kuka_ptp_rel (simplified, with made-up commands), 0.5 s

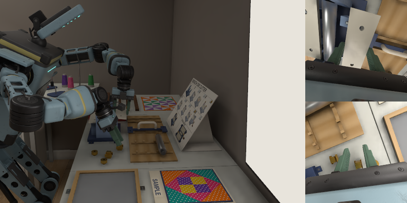R joints 92 67 -75 125 -126 79 69, 490 -323 84, 44 -8 -90, -17 -98 0, 33. L joints 127 4 -108 77 111 -78 -22, 500 -26 119, -11 1 -99, 99 0 -11, 55. Torso joints 408. Base. Camera 490 -1409 554, 12 96 -26, 99 -12 2

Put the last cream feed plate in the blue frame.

R: PTP_REL {A1 -0.01, A2 -0.01, A3 0.00, A4 -0.08, A5 0.01, A6 -0.05, A7 -0.05}
L: PTP_REL {A1 0.69, A2 1.94, A3 -0.23, A4 9.70, A5 -2.70, A6 3.04, A7 7.73}
L: GRIP(44.9)
